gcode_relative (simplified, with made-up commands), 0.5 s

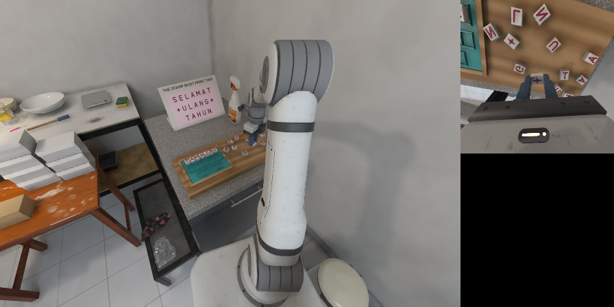R 540 -154 100, 0 0 -100, 53 -85 0, 25. Base. Head -17 46. Camera 0 126 637, 66 -20 -72, -29 -96 0

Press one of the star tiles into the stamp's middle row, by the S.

G91 G1 X-1.8 Y107.9 Z1.4 A-0.2 B-0.4 C45.7 S0.0
